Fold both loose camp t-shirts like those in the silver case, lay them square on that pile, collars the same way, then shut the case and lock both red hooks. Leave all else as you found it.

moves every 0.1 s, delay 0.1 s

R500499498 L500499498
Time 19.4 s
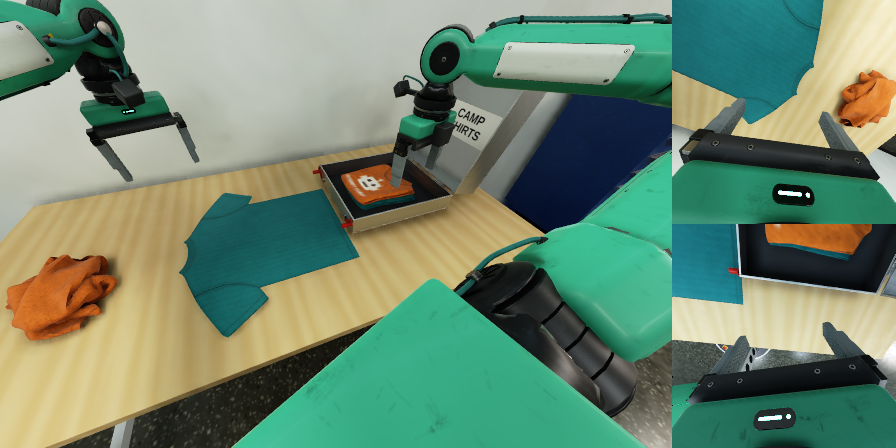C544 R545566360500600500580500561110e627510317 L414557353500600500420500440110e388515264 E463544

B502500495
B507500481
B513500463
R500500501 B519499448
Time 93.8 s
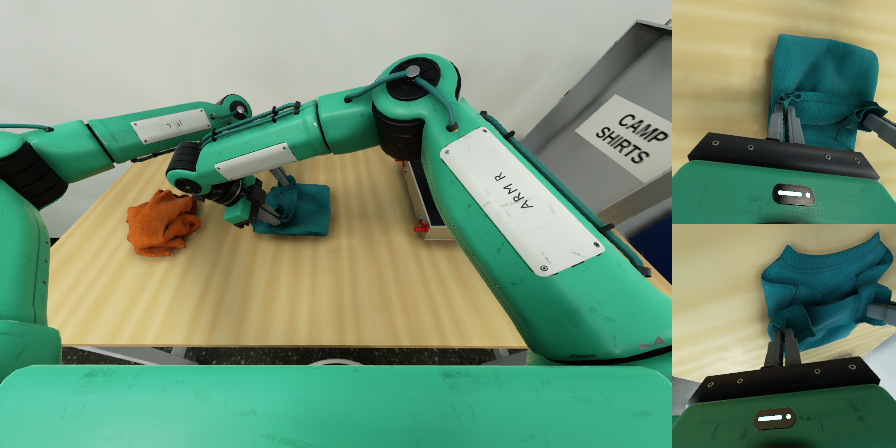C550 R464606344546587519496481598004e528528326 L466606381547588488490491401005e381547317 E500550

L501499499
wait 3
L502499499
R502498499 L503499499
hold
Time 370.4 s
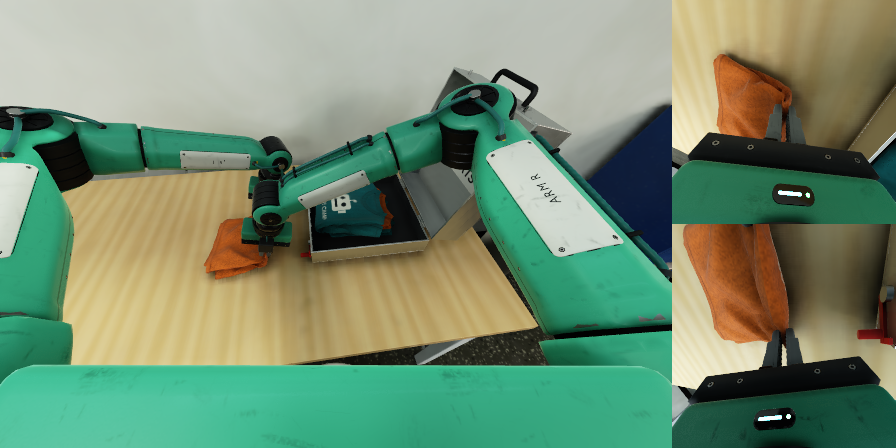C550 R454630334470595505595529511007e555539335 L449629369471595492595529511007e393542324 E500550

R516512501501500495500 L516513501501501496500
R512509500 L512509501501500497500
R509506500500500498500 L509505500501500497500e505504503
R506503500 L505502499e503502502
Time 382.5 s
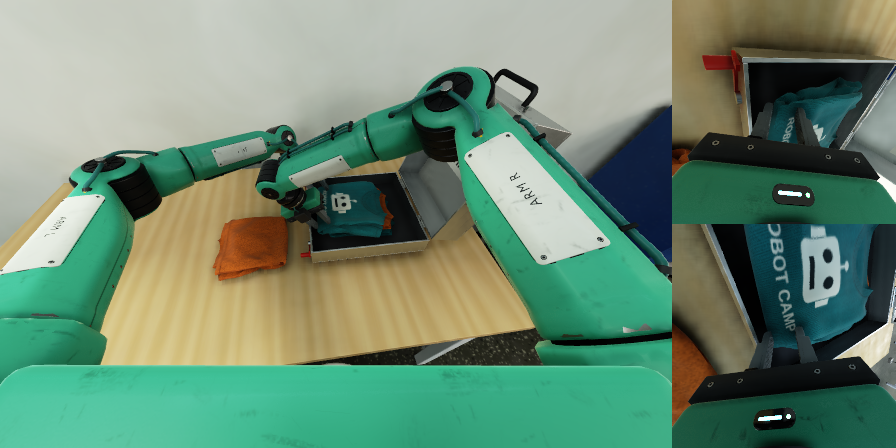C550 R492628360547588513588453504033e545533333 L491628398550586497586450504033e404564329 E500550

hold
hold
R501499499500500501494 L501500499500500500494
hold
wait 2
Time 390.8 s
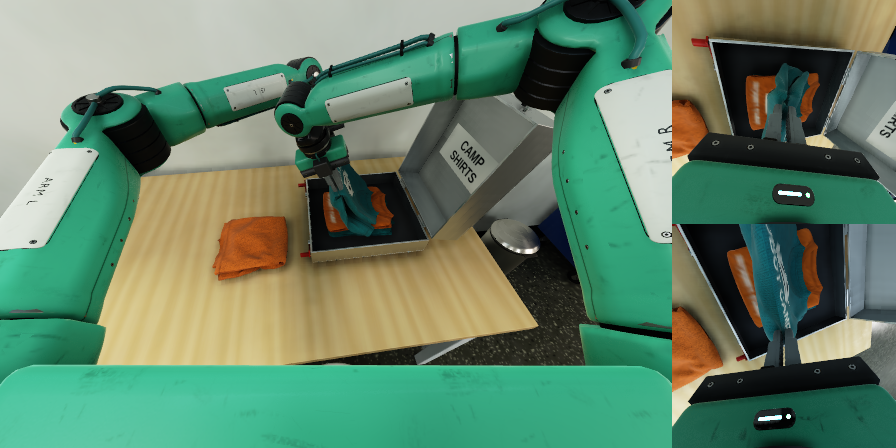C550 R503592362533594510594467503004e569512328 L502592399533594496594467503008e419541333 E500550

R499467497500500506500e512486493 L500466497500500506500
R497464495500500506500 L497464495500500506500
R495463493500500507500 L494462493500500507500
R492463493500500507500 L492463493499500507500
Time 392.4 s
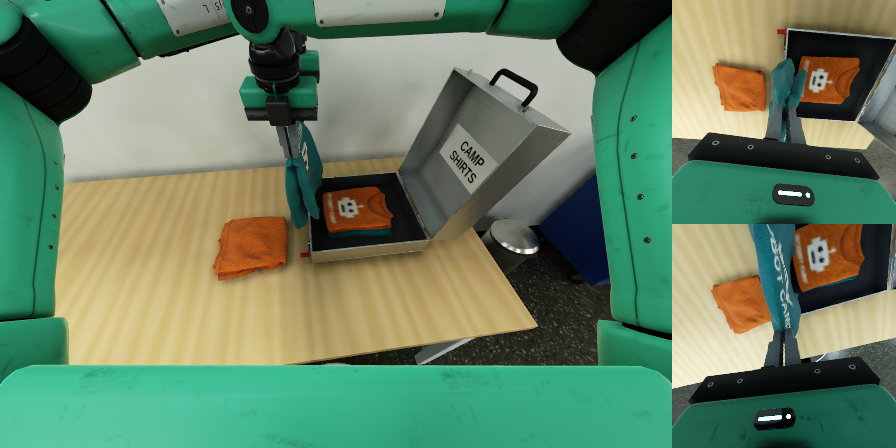C550 R478560347498600508600502502004e571500321 L478560384498600495600502502008e411515325 E500550

R475498486500500504500e484501501 L476498486500501504500
R481498489500501503500 L482498490500501503500
R487499492500500502500 L487498492
R494500495501500502500 L494499495
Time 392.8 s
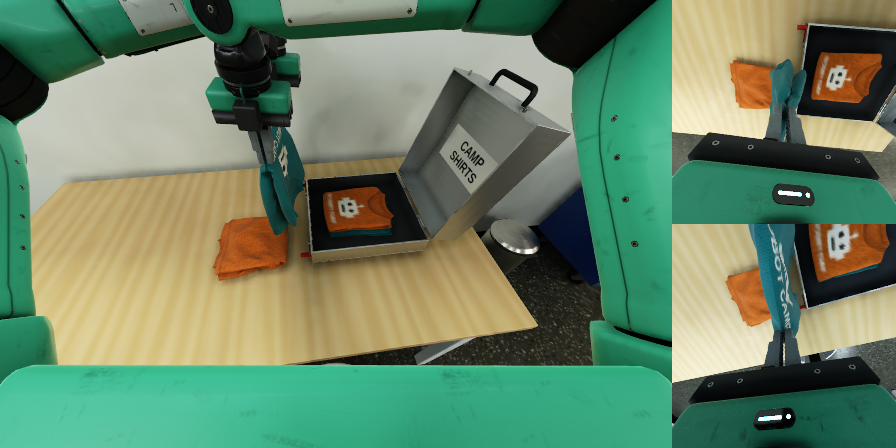C550 R468559342494599508600506501004e564499321 L468559379493600495600507501008e403513320 E500550

L499499498500500501500
hold
hold
hold
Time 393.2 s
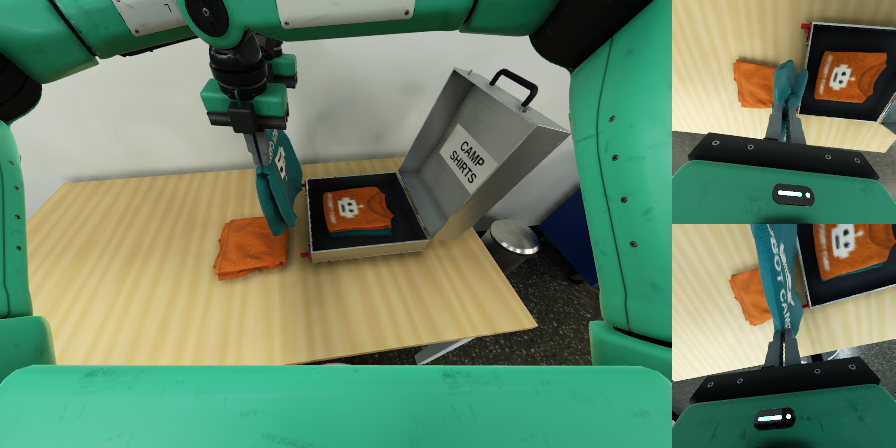C550 R467559341492599509600507502004e563499321 L467559378493600495600507501008e401513320 E500550

hold
L501499498
hold
hold
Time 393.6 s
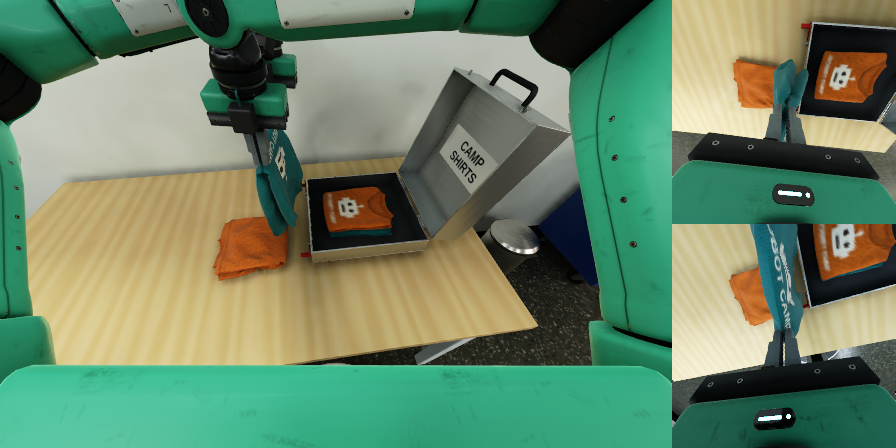C550 R467560341493599509600507502004e563499321 L467559378493600495600507501008e401513320 E500550

hold
hold
hold
hold
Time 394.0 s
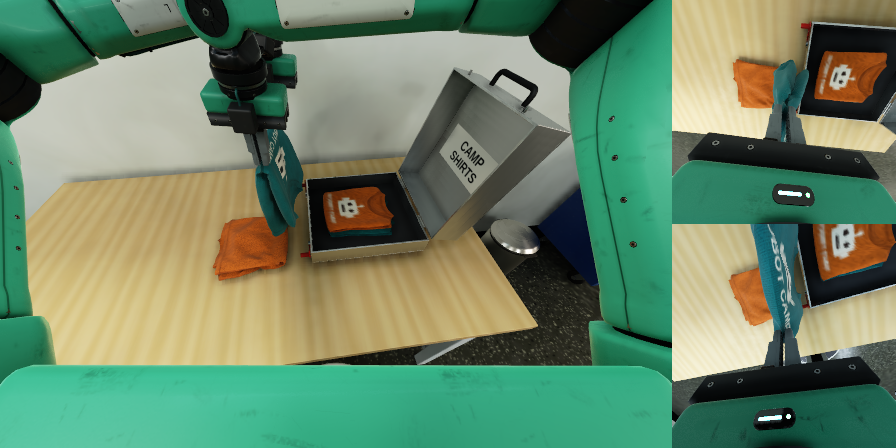C550 R467560341493599509600507502004e563499321 L467559378493600495600507501008e401513320 E500550

hold
hold
hold
hold
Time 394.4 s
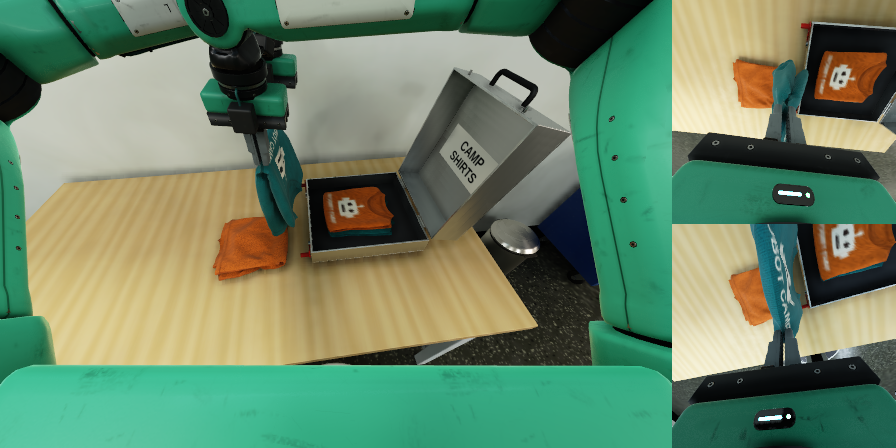C550 R467560341493599509600507502004e563499321 L467559378493600495600507501008e401513320 E500550

hold
hold
hold
hold
hold
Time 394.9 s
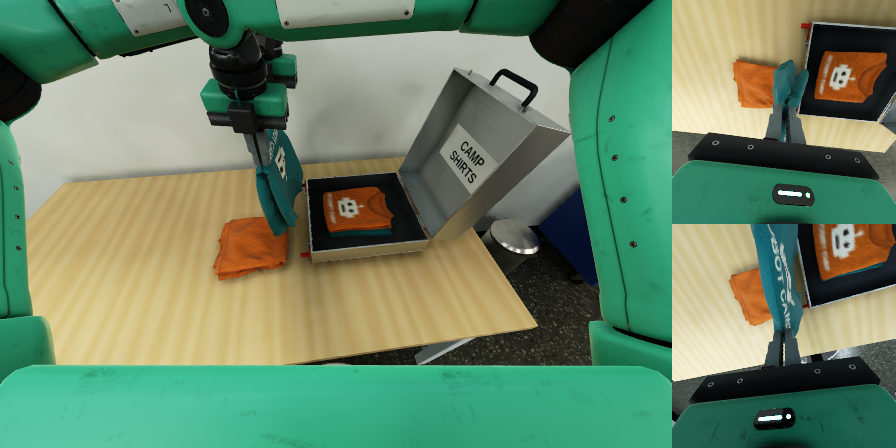C550 R467560341493599509600507502004e563499321 L467559378493600495600507501008e401513320 E500550

B500502500
B500507501
B499515502
R498499499 B498523503
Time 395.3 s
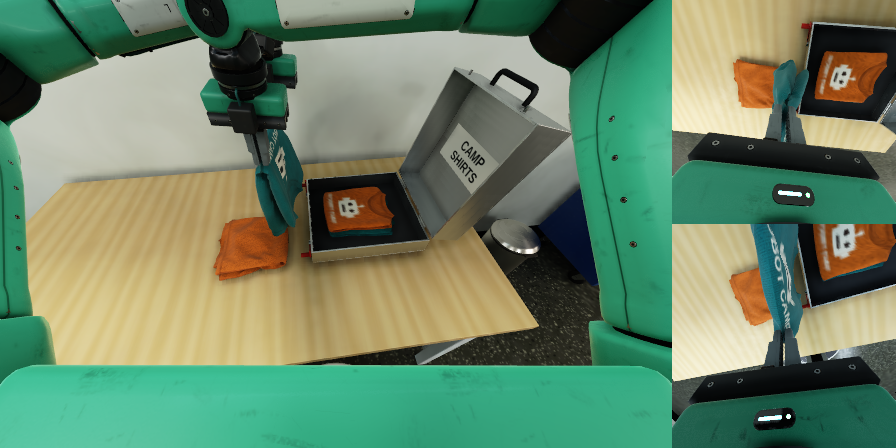C550 R467559341492599509600508502004e563499321 L467559378492600495600508501008e400513320 E500550

B498530504
B497537505
B497544506
B496551506
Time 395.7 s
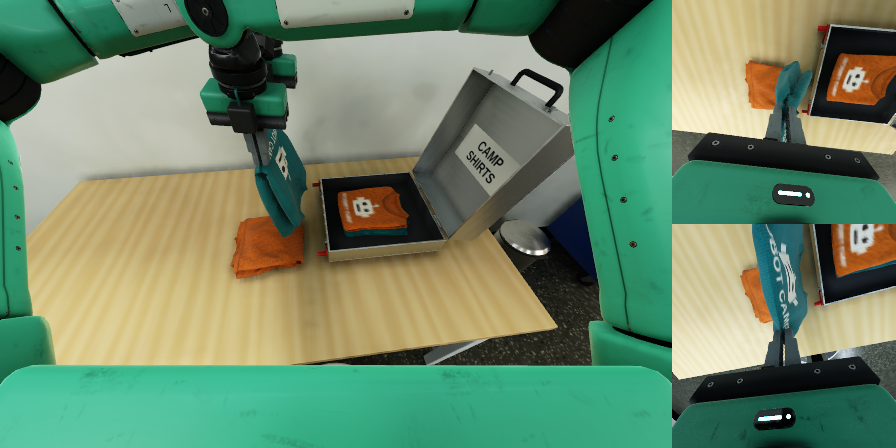C550 R467559341492599509600507502004e563499321 L467559378493600495600508501008e400513320 E500550

B496556507
B495561508
B495565509
B495568509
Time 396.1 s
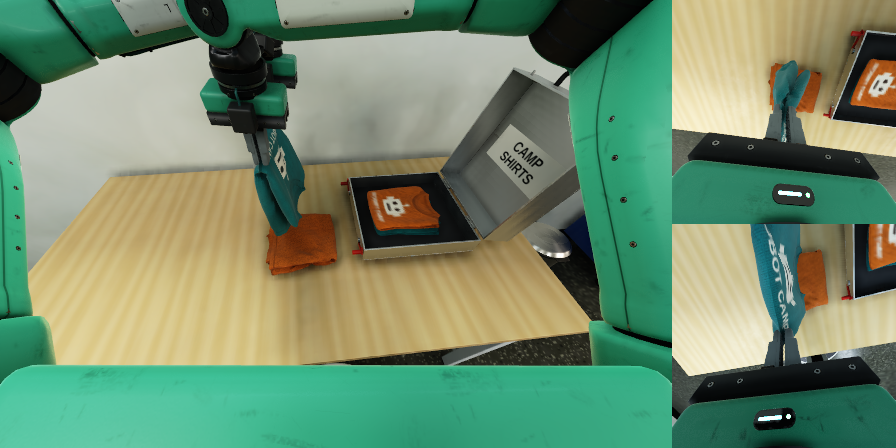C550 R467559341492599509600507502004e563499321 L467559378493600495600507501008e400513320 E500550

B495570509
B495572509
B495573509
B494573509
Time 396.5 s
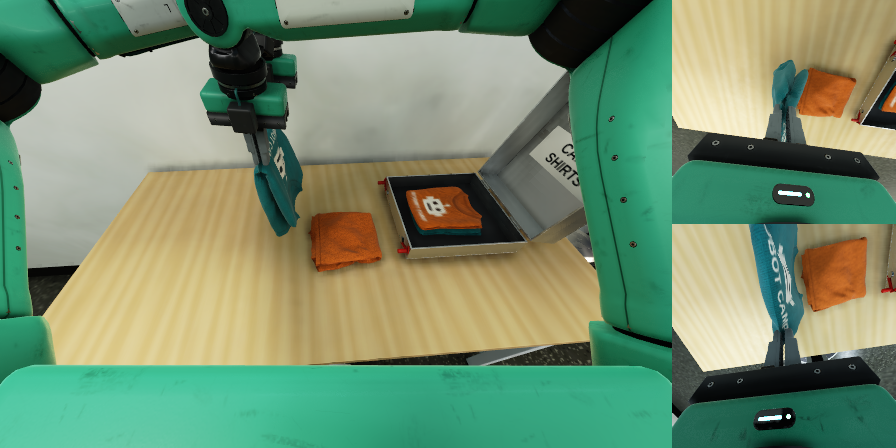C550 R467559341493599509600507502004e563499321 L467559378493600495600507501008e401513320 E500550

R501499498500500500500 B494572509
B495569509
B495566509
B495563509
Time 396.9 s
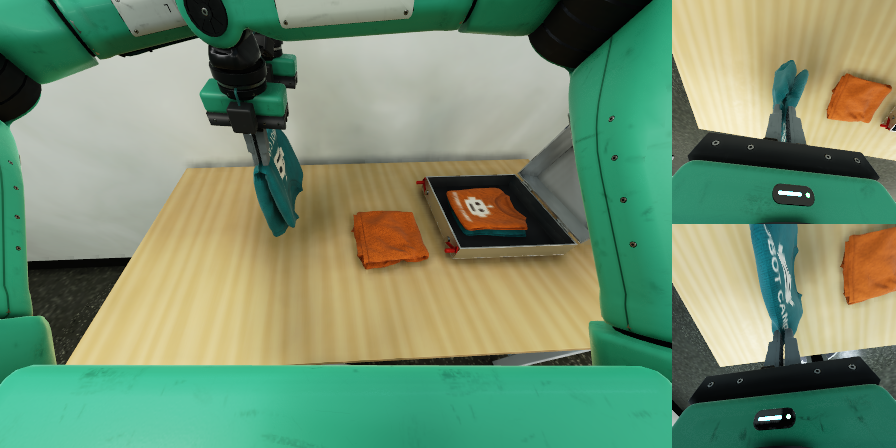C550 R467559341493599509600507502004e564499321 L467559378493600495600507501008e401513320 E500550

B496559508
B496553507
B497547506
B497541505
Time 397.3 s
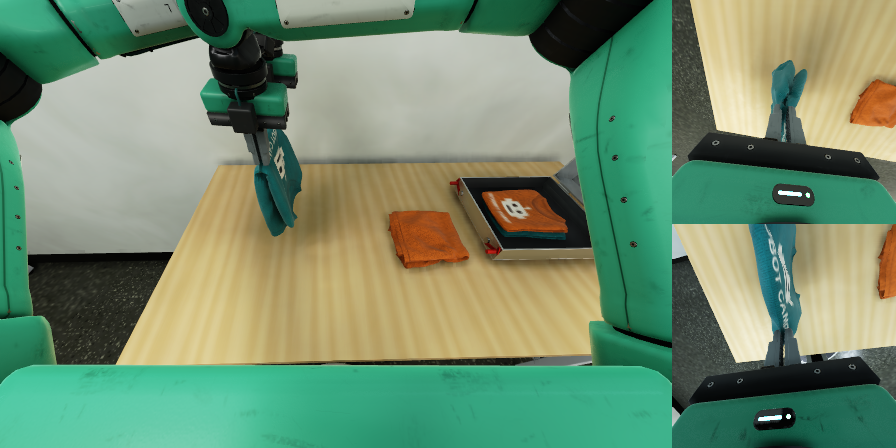C550 R467560341493599509600507502004e564499321 L467559378493600495600507501008e402513320 E500550

B498534504
B498526503
B499519502
B499511502
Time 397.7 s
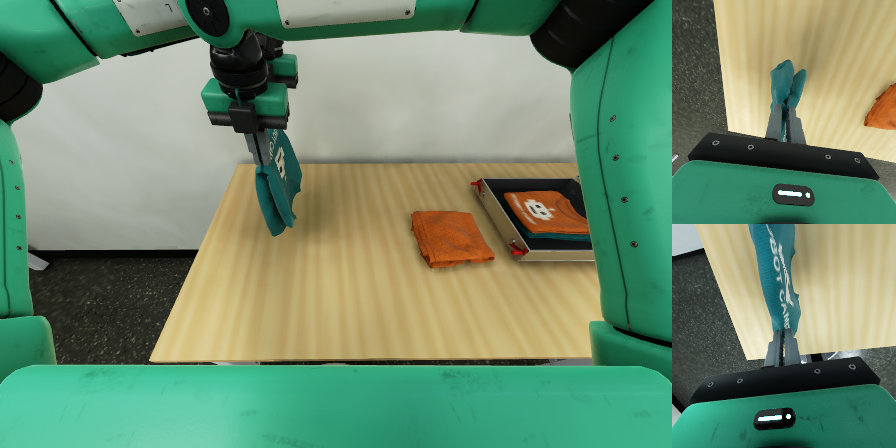C550 R468559341493599509600507502004e564499321 L467559378493600495600507501008e402513320 E500550

hold
R502499499
hold
hold
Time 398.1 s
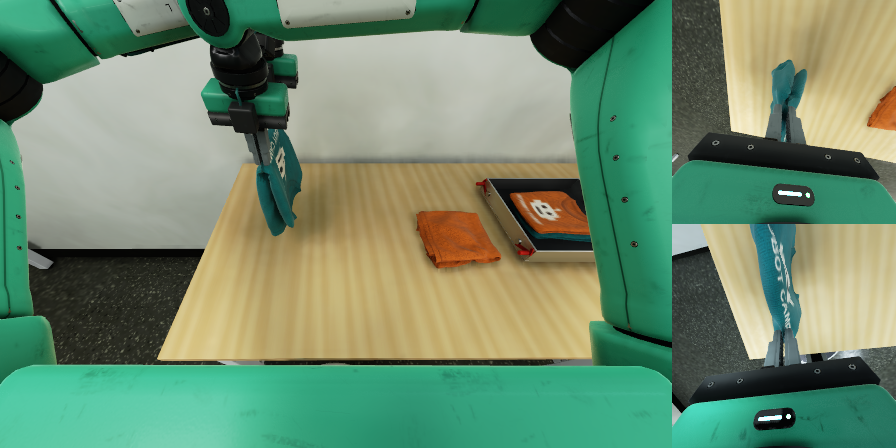C550 R468559341493599509600507502004e564499321 L467559378493600495600507501008e401513320 E500550

hold
hold
hold
hold
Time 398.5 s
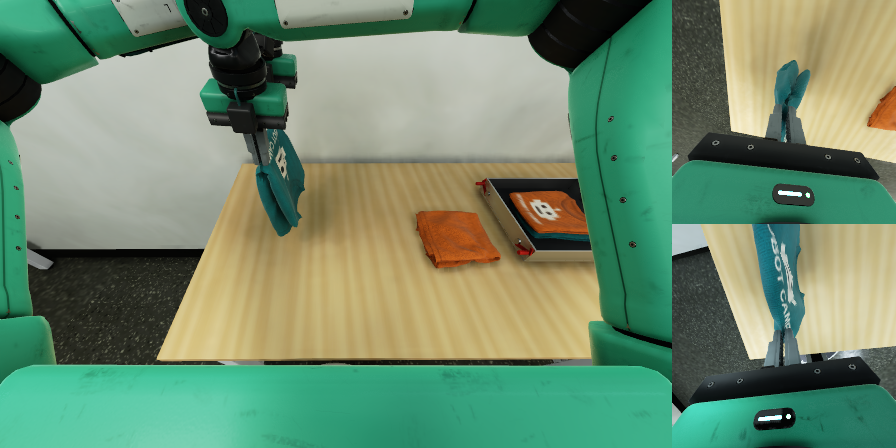C550 R467559341493599509600507502004e563499321 L467559378493600495600507501008e401513320 E500550

hold
hold
hold
hold
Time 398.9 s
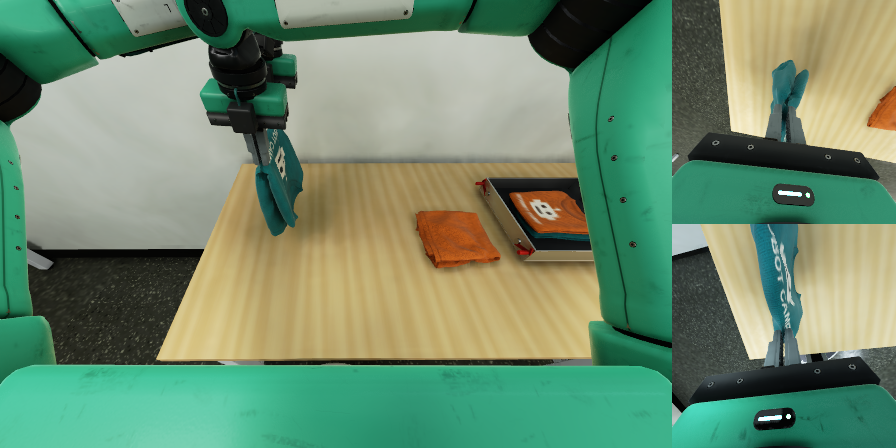C550 R467559341493599509600507502004e563499321 L467559378493600495600507501008e401513320 E500550

hold
hold
hold
hold
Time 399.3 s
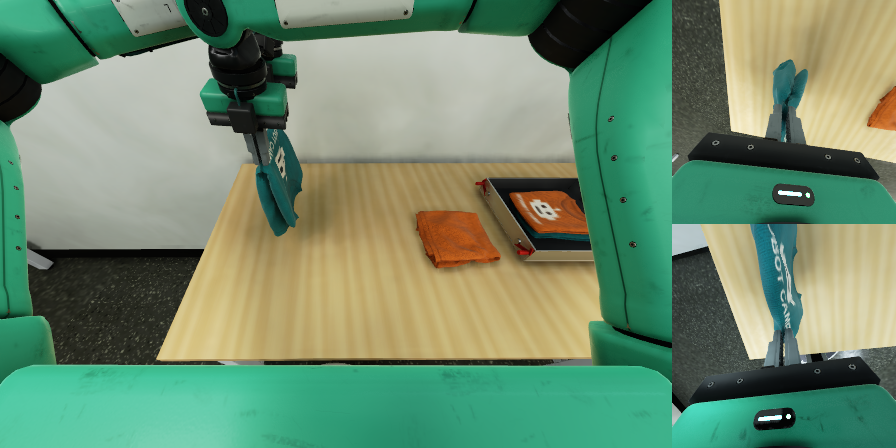C550 R467559341493599509600507502004e563499321 L467559378493600495600507501008e401513320 E500550

hold
hold
hold
hold
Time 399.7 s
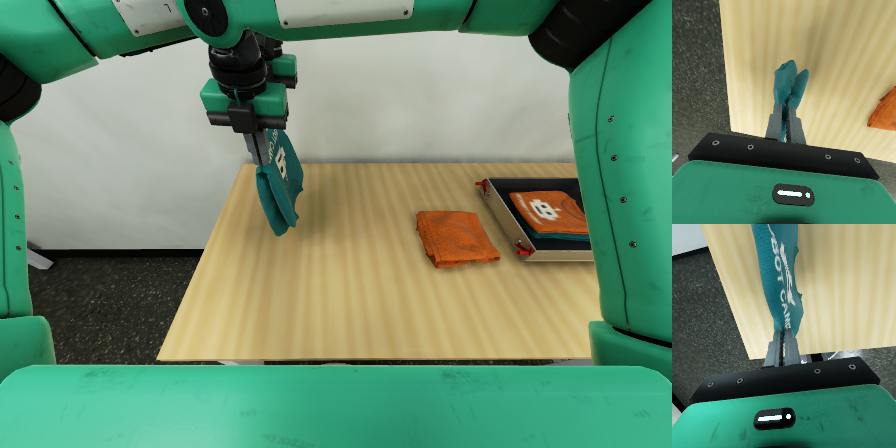C550 R467559341493599509600507502004e563499321 L467559378493600495600507501008e401513320 E500550

hold
hold
hold
hold
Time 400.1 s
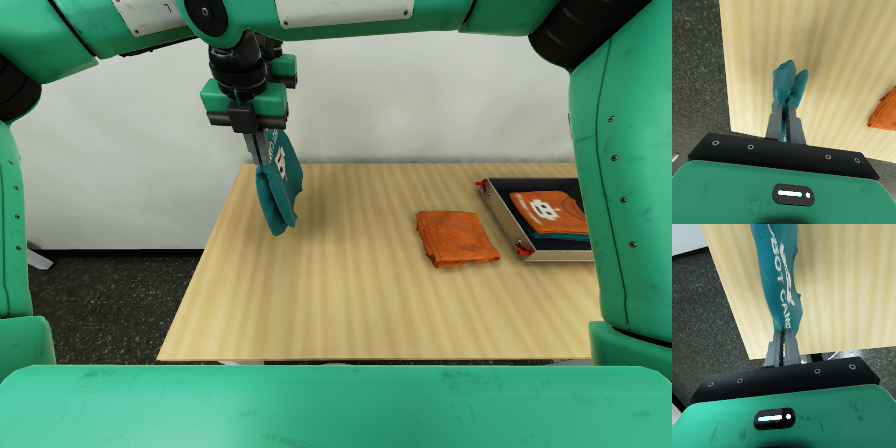C550 R467559341493599509600507502004e563499321 L467559378493600495600507501008e401513320 E500550

hold
hold
hold
hold
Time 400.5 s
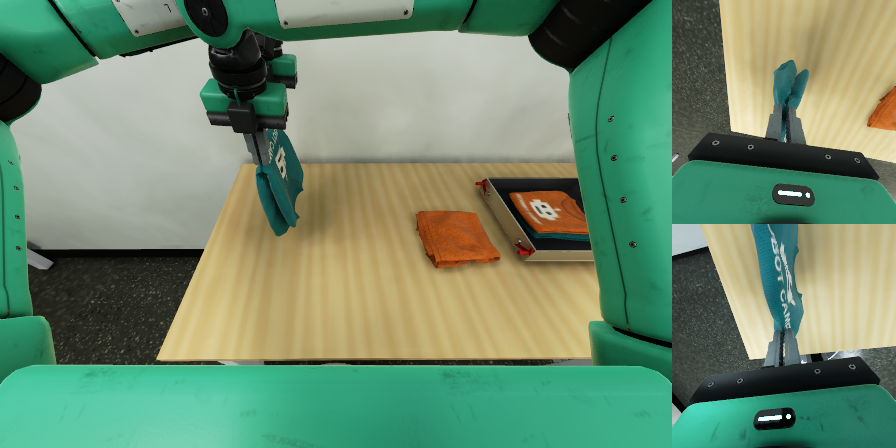C550 R467559341493599509600507502004e563499321 L467559378493600495600507501008e401513320 E500550

hold
hold
R497501499500500501500 L497501499500500501500
R493503499500500503500 L493503499500500503500
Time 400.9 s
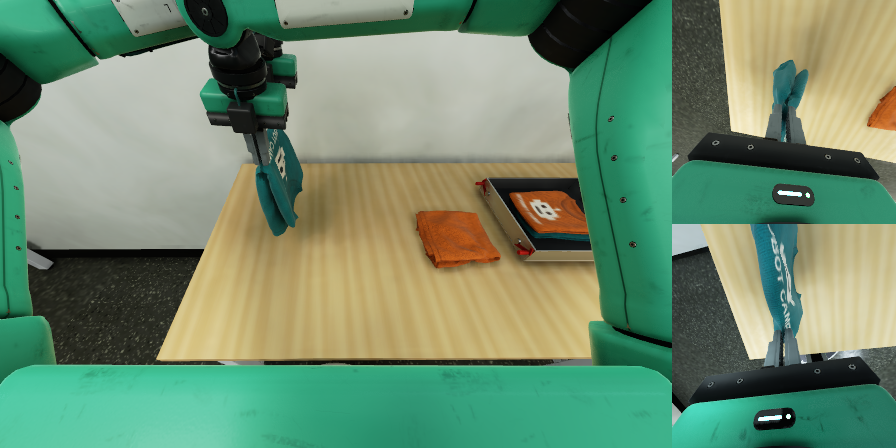C550 R467559341493599509600507502004e563499321 L467559378493600495600507501008e401513320 E500550

R488506500500501505500 L489506500500501505500
R485508501500501506500 L486508500500501506500
R481511501501501507500 L482511500500501507500
R479513501501502509500 L480514501500501509500
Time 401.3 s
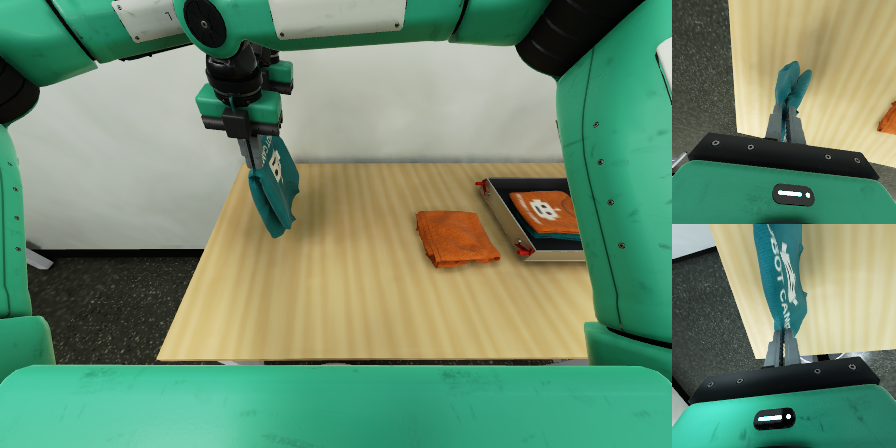C550 R462562341487599508599513500004e561502323 L462562379487599495599513500008e400514319 E500550

R478516501500502509500 L480516501500501509500
R480517501500501509500e494514507 L481517501500501509500
R481519501501500509500e495514507 L482518501500501509500
R483520501501500509500e497516508 L483519501501500509500
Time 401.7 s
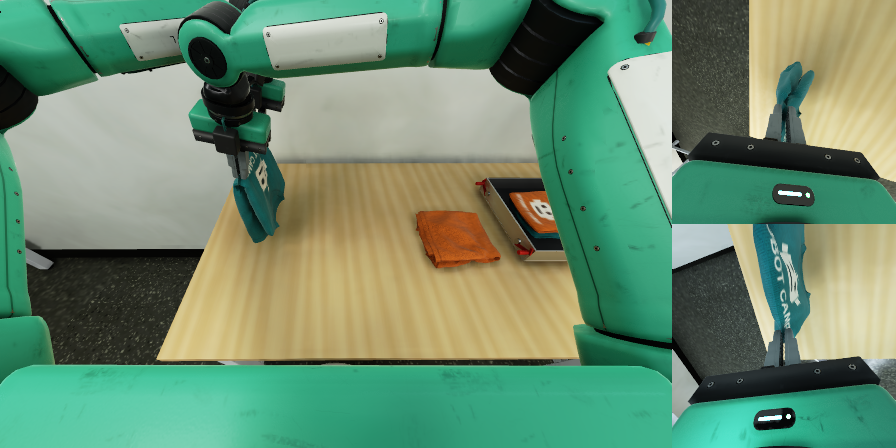C550 R453569342476597509597525498004e558507326 L453569379475597495597525498008e398515319 E500550

R483522501501500510500e498520509 L483522501501500509500
R483524502500500510500e498521509 L483525501500500510500
R485526502500500509500e498522509 L485526501500500509500
R489526502501500508500 L489525501500500508500
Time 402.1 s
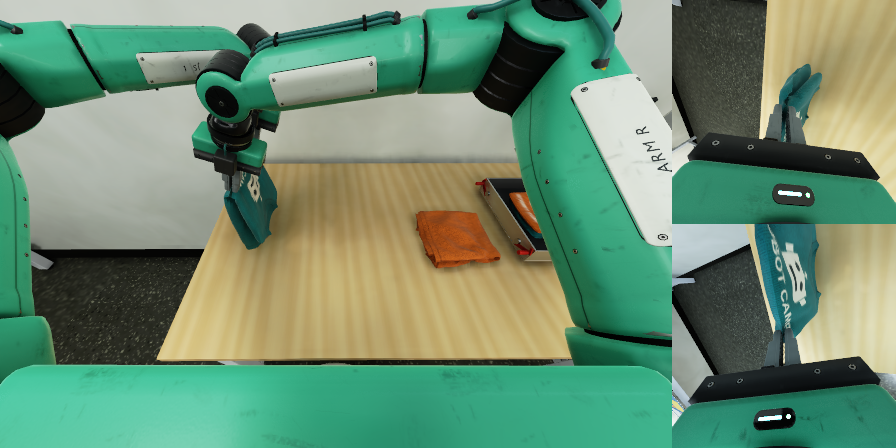C550 R445579343463592509593538499004e557514329 L446579380462592495593538498008e398518320 E500550

R496523500501500506500 L495522500501500506500
R504520499500500504500 L504519499501500504500
R516517498500500503500 L516517498500500503500
R526515499 L526515498500500502500
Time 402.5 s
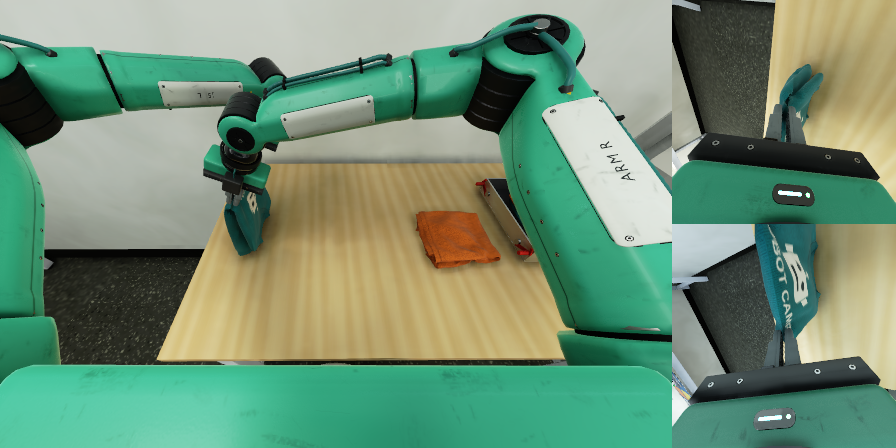C550 R442590343455589509589545498004e558521331 L443590381454589496589546498007e400522322 E500550

R531514499e525503501 L530514498
R529513499e523502500 L529512499
R527513498e522504500 L527512498
R526513498500500499500e522507501 L526512498500500499500
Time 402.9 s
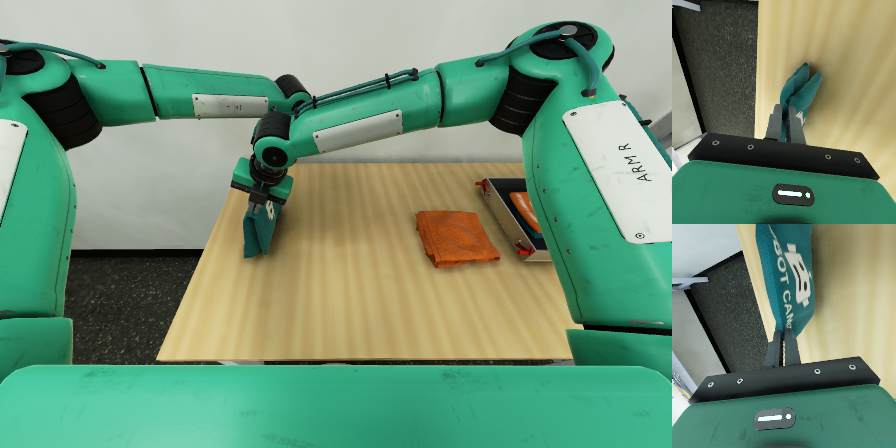C550 R453596343453588510588547499004e568522332 L454596381453588496588547498007e408525327 E500550

R527512498500500498500 L527512498500500498500
R527511498500500498500 L527512498500500498500
R527512498500500498500 L527512498500500498500
R527513498500500498500 L526512499501500498500
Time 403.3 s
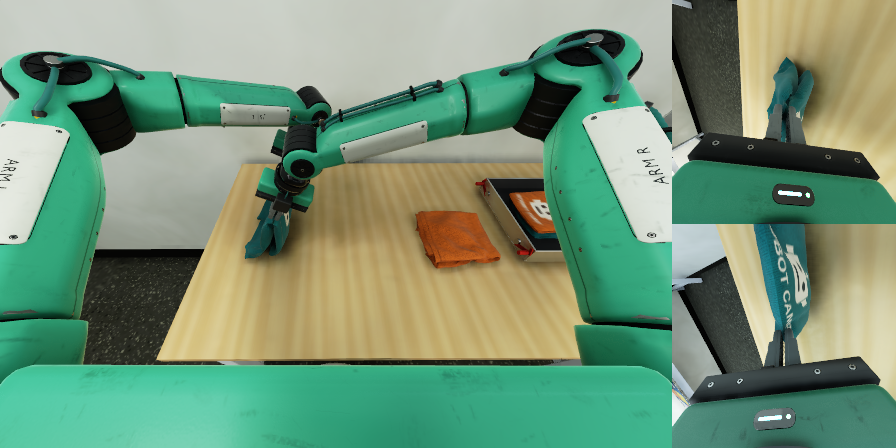C550 R464602343455589510589545499004e577524332 L465602380455589495589545498007e416529331 E500550

R526514498500500497500e516503498 L525514498500500498500
R524515499500500497500 L524515498500500497500
R523516499500500497500 L523516498500500496500
R522517498500500496500 L522517499501500496500
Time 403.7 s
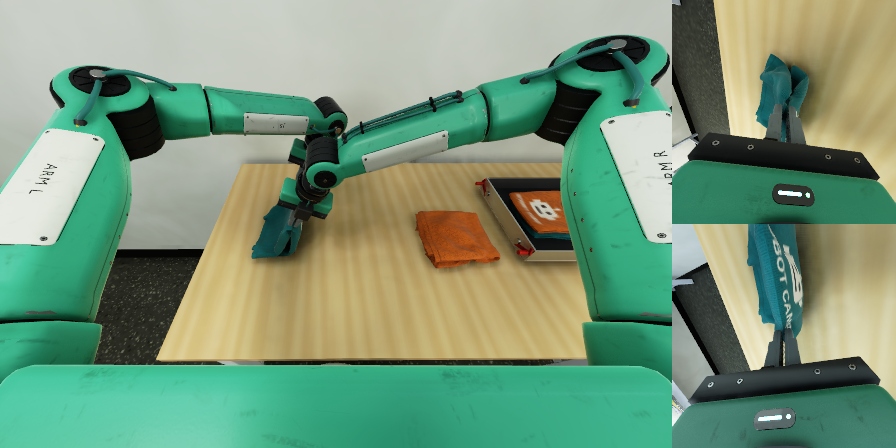C550 R475608343458590510591542499004e585525331 L476608380458591495591542498007e423533333 E500550

R522519498500501495500 L521518499500500496500
R521519498500501495500 L521519498500501496500
R521520498500500495500e505506500 L521520499500500495500
R521520499500500495500e505505500 L521520498500500495500
